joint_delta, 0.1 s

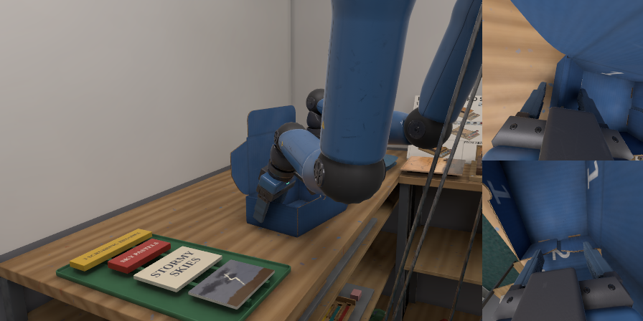R joints 5 13 91 0 -103 -102, 516 -256 82, 2 -1 -100, 99 12 2, 79. L joints -34 5 91 -10 -70 44, 501 -28 48, 46 -11 -88, 10 -98 17, 63. Torso joints 782. Base. Camera -187 681 394, 73 -65 -21, -68 -74 -3

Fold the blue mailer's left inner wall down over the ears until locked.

R501498479503511498501 L467507457384517541499 T499 B500500500
